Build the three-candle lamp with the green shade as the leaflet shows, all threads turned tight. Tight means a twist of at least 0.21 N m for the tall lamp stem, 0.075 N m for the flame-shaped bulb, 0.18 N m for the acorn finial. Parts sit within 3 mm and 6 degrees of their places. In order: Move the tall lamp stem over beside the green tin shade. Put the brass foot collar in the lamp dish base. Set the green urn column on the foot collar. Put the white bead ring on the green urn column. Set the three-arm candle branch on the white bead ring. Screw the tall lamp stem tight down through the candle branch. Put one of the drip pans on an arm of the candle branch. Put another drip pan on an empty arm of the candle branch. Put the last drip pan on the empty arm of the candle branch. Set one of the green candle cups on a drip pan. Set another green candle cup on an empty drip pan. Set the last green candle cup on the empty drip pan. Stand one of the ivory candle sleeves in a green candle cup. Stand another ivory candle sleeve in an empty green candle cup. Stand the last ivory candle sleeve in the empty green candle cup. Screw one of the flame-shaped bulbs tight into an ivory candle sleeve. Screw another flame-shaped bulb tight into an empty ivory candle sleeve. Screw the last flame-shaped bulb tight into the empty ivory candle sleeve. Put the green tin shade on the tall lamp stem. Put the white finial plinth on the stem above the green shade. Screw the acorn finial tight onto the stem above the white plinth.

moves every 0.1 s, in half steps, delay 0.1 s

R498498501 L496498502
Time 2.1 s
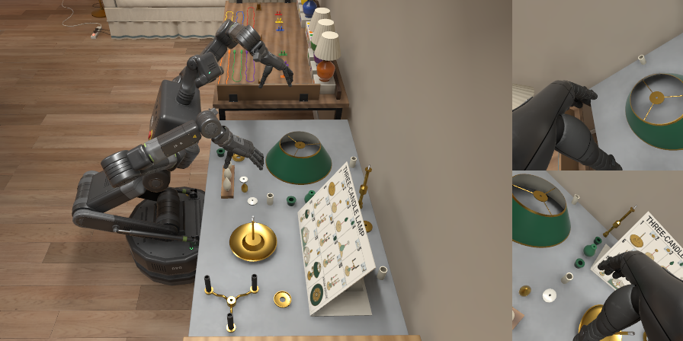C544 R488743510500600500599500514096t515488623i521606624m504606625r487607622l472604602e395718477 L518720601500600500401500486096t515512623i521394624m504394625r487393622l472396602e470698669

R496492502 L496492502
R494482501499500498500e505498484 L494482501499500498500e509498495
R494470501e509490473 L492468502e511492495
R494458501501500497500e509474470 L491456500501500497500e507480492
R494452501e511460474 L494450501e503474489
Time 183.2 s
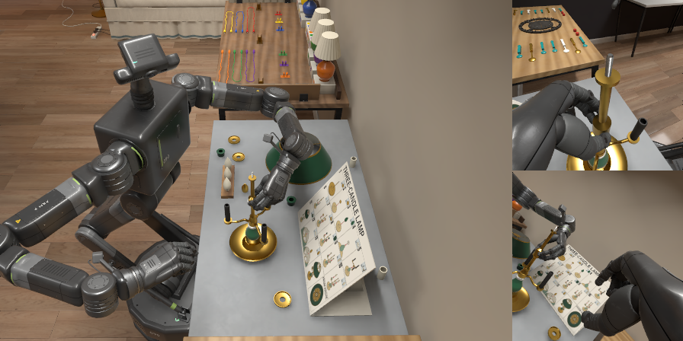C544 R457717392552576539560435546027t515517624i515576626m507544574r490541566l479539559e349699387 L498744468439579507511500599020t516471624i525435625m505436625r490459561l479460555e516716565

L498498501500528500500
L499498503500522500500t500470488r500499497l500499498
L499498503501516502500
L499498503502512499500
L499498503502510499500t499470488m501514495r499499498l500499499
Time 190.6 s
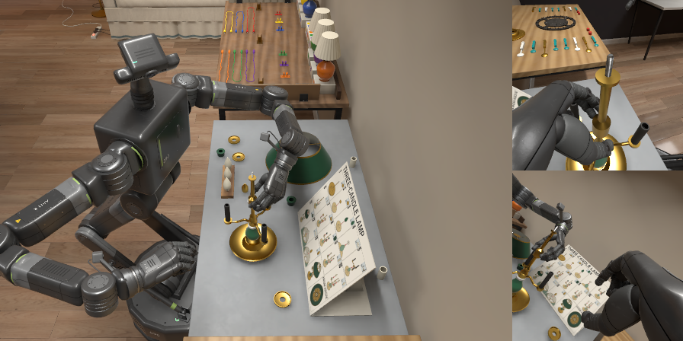C544 R457717392552576539560435546027t515517624i515576626m507544574r490541566l479539559e349699387 L497743468438579498497500600040t515481624i524426625m506426625r491460566l479461559e515718569

L501498502
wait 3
Lt500495500i500505500m500504500
Lt500489500i500511500m500510500
L501500502500502500500t500488500i500512500m500511500
Lt500494500i500505500m500505500
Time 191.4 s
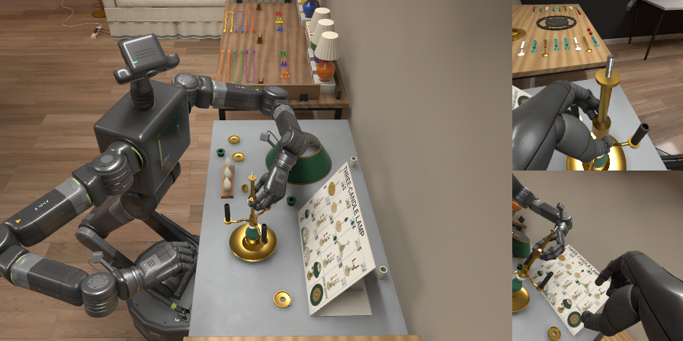C544 R457717392552576539560435546027t515517624i515576626m507544574r490541566l479539559e349699387 L497743468438579498496499600027t515474625i524433626m506432625r491460566l479461560e515718569

Lt500495498i499503499m500501499r500500499l500500499
Lt501483494i498507497m499506497r500500497l501500498
Lt502473489i498513495m499512494l501500497
L501498502500504500500t503474490i498514495r499500497
L501498502500512500500t503473490i498516495m500515495r499500497l501500497
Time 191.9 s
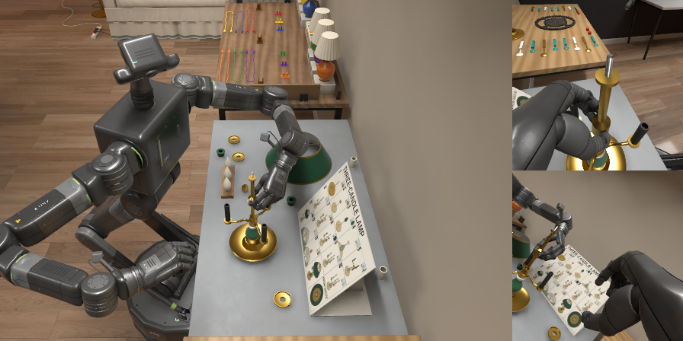C544 R457717392552576539560435546027t515517624i515576626m507544574r490541566l479539559e349699387 L497744468438579499497499600021t515470623i524434625m506434624r491460564l479461557e515718569

L502498499500520500500m500514495r500500497e504494473
L502498499500524500500r500500497l501499498
L500498500500528500500t501472489r500500497l500500498
L500498500500530500500
L498496501500528500500r500499497l500500498
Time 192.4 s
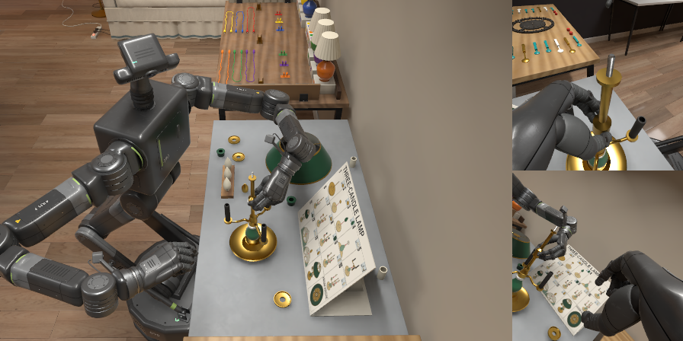C544 R457717392552576539560435546027t515517624i515576626m507544574r490541566l479539559e349699387 L498744468439579511517499599020t518470624i524435625m506435624r490460559l479461554e516717562

L499496503500522500500
L500498504500492500500
Lt498471488m500511496r500499499l500499499
hold
hold
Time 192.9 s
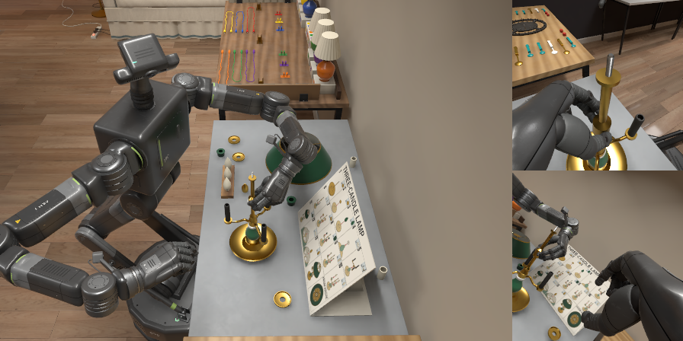C544 R457717392552576539560435546027t515517624i515576626m507544574r490541566l479539559e349699387 L498744468440579512520500598020t518471624i524435625m506435624r490459557l479460552e516718560

Lt498472488r499499499l500499500
Lt498484495i499508498m500507498r500499499
L501498502500502500500t500498500i500501500m500501500r500501500l500501500
Lt500501500i500499500m500499500r500501500l500501500
Lt500501500i500499500m500498500
Lt500501500i500498500m500498500
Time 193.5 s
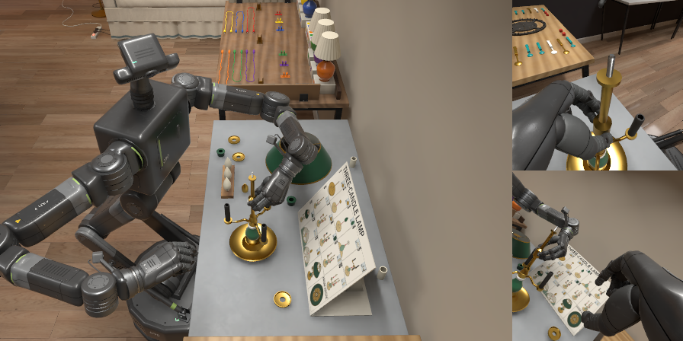C544 R457717392552576539560435546027t515517624i515576626m507544574r490541566l479539559e349699387 L498744467440579513521500598023t518472625i524434626m506434624r490459557l478460551e516718559

Lt500502500i500498500m500497500
Lt499509499i500492499m500491500r500500503l501500502
Lt498508500i500493500r500501504l501501503
Li500496500m500496501r500501507l500499504
Lt498497500i500502500m500502501r500501507l500501506
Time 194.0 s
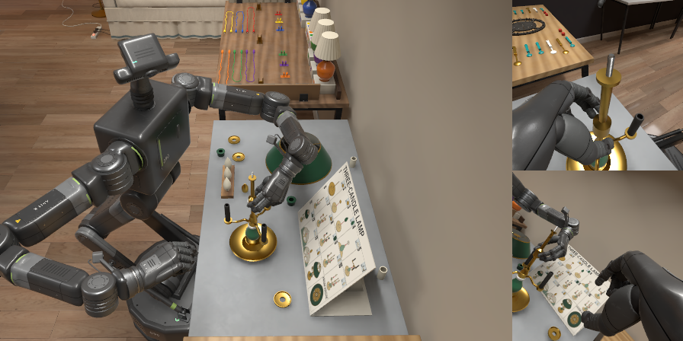C544 R457717392552576539560435546027t515517624i515576626m507544574r490541566l479539559e349699387 L498744468440579513521500598040t517480624i524426625m506425624r490460560l479461554e516718559

Lt499490500i500509500m500508501
Lt499487500i500512500m500512500
Lt500488500i500512500m500513500
Lt500496499i499502499m500502499
L499500503500502500500t502484494i498506497m500506496r500499498l501499499
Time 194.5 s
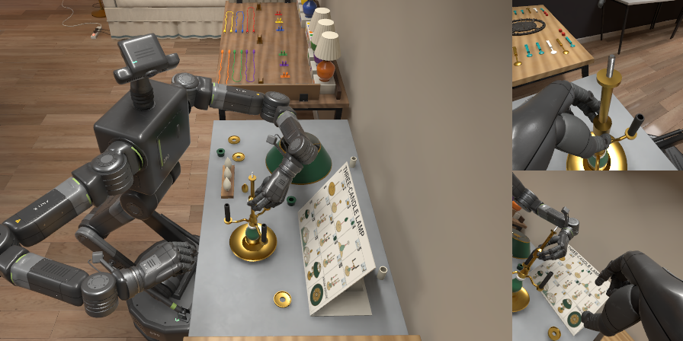C544 R457717392552576539560435546027t515517624i515576626m507544574r490541566l479539559e349699387 L498743467440579513521500598023t515472625i525435626m506435627r490460566l478461559e516718559

Lt503473489i498511495m499510494r500500497l501499497
Lt503471488i498514495m499513494r500500497
L500498500500502500500t503471488i498515495m499514494r500500497l501500497
L500498500500512500500t503472489r500500497
L501498497500522500500m500514495r500500497l500500498
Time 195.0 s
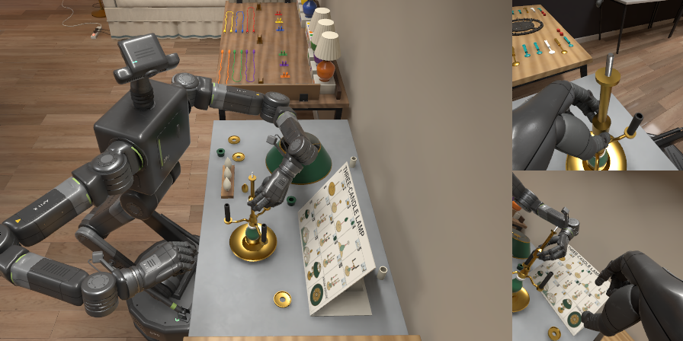C544 R457717392552576539560435546027t515517624i515576626m507544574r490541566l479539559e349699387 L497744468440579515523499597020t515470624i524434625m506435625r490460562l479461555e516718559

L501498497500528500500r500500497l500500498
L499498498500530500500
L497496499500532500500t500470488m500512496r500499497l500499498
L497496499500532500500
L497496499500526500500
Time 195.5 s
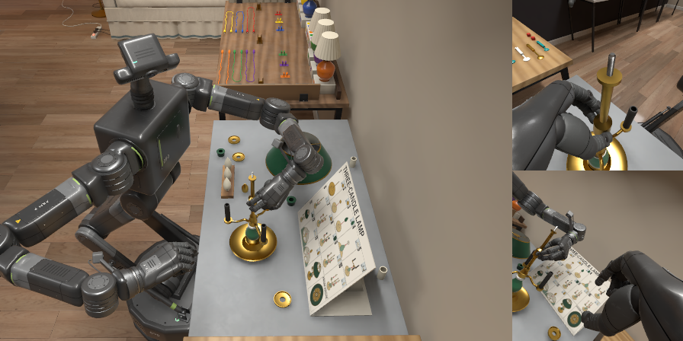C544 R457717392552576539560435546027t515517624i515576626m507544574r490541566l479539559e349699387 L498744467446579529547500588021t518471624i523435625m506436624r490460558l479460552e516717548

L498496501500518500500
L499496503500512500500t497469487i499514496m500511496r499499499l500499499
L499496503500512500500
L498496501502512499500
L498496501502512499500t496470487r500498499e497488481
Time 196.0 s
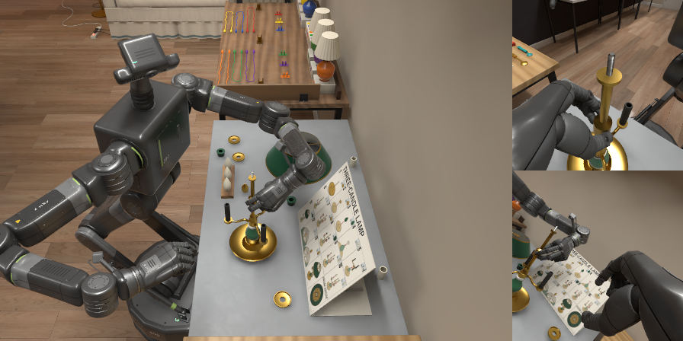C544 R457717392552576539560435546027t515517624i515576626m507544574r490541566l479539559e349699387 L498744467450579536558500581020t519471624i524435625m506436624r490458556l478459551e515716541

hold
hold
L498496501501516502500
L498496501501528502500
L498496501500524500500t495470487i498513496m500511496
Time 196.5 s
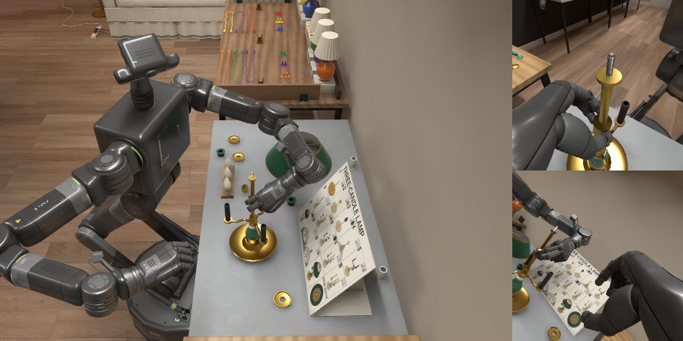C544 R457717392552576539560435546027t515517624i515576626m507544574r490541566l479539559e349699387 L497744467454579541566500575020t519471624i524435625m506436624r490457556l478459551e515715538

hold
hold
Lt497477492i498509498m500508498
L501498502501504502500t498492498i499503499m500503499
Lt500501500i501500500m501500500
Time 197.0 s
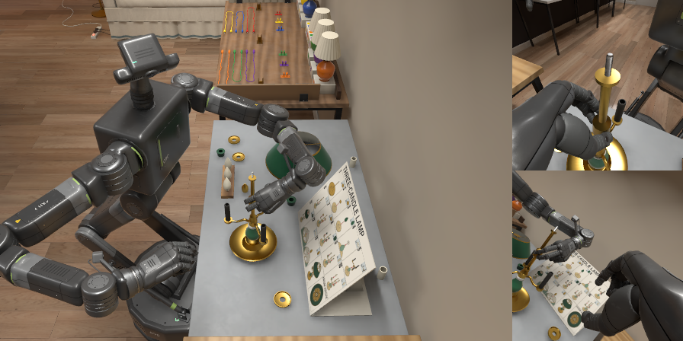C544 R457717392552576539560435546027t515517624i515576626m507544574r490541566l479539559e349699387 L497744467457579543571500571020t519471624i524435625m505436624r490457556l478458551e514714534

L501498502502502499500t500501500i501499500m500499500
Lt500502500i500499500m500498500
Lt500502500i500498500m500497500
Lt499507499i500495499m500494500r500501501l500501501
Lt498508500i499491500m501490501r500501502l501502503
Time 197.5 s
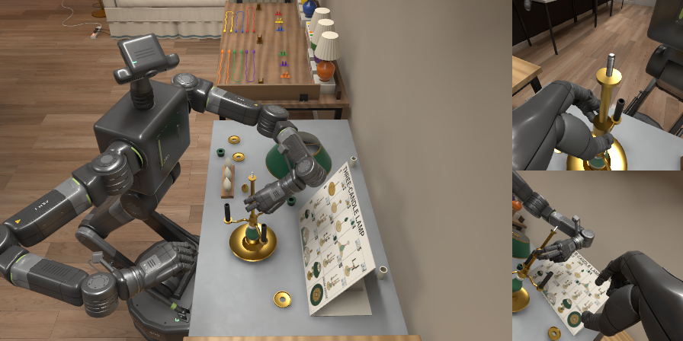C544 R457717392552576539560435546027t515517624i515576626m507544574r490541566l479539559e349699387 L498744467457579544572500570027t519474625i525432625m505433624r490457556l478459551e514714533

Lt497506500i499494500m501493501r500502506l501502505
Lm501497500r500501504
L500496500t498504500i500496500m500496500r500501507
L499494503t499508500i500492500m500492500l500500502
L499482503r500501503
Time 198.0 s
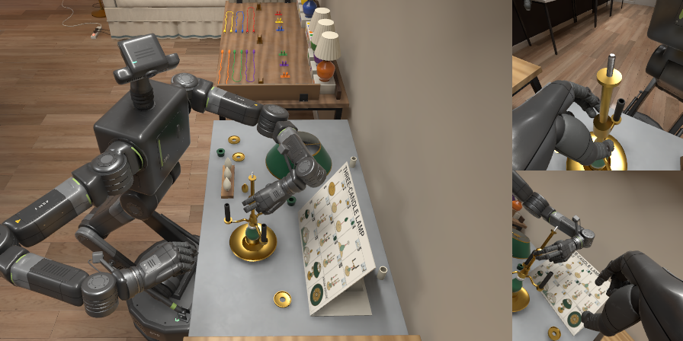C544 R457717392552576539560435546027t515517624i515576626m507544574r490541566l479539559e349699387 L498743467457579544572500570045t516483625i524423625m506423625r490459563l479461556e514714533

L499466503r500500502l500500502
L501444502l500500502
L501424502e504456495
L499408503e505446493
L499398503e502444490
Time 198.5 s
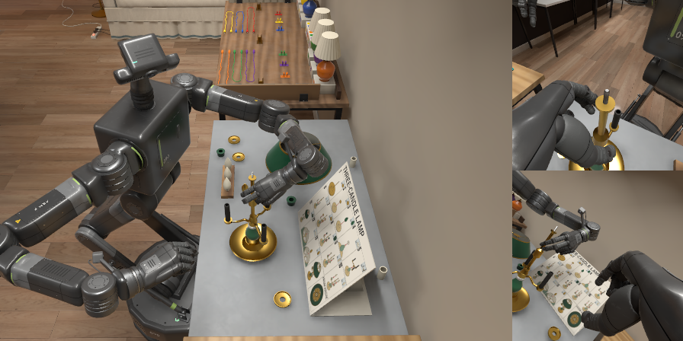C544 R457717392552576539560435546027t515517624i515576626m507544574r490541566l479539559e349699387 L498730467457579544572500570057t515489625i524418625m506417625r490460566l478461559e514708533

L499400503e498444488
L501400502
L498410505500498500500
L498422510
L498446526500494500500
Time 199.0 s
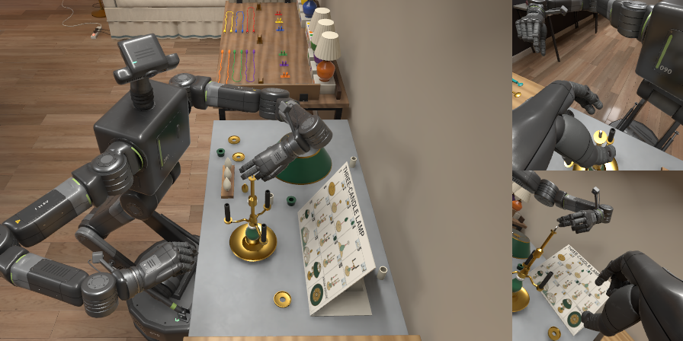C544 R457717392552576539560435546027t515517624i515576626m507544574r490541566l479539559e349699387 L497705467457579544571500570057t515489625i524418625m506417625r490459566l478461559e514694530

L496468545500488500500
L495484568500480500500
L491494588497474499500e523516614
L490506599497472499500e514520637
L489522605499470498500
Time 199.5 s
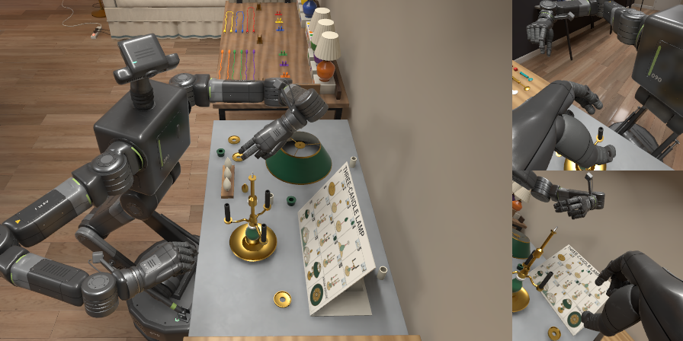C544 R457717392552576539560435546027t515517624i515576626m507544574r490541566l479539559e349699387 L495699482452580536559500581057t515489625i524418625m506417625r490459566l478461559e518694548

L487544606500468500500
L489562605499468498500
L489580605499470498500
L488594607499470498500e431540655
L489596605499470498500
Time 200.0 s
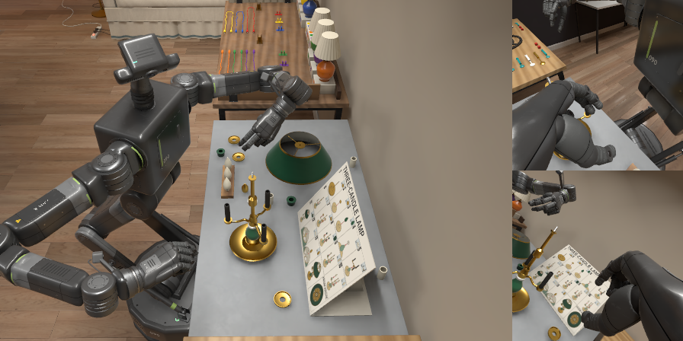C544 R457717392552576539560435546027t515517624i515576626m507544574r490541566l479539559e349699387 L492715509445581520534500594057t515489625i524418625m506417625r490459566l478461559e513704587

L489592600499472498500
L490582586499476498500
L495564568501480497500
L498544544501486497500
L499524525
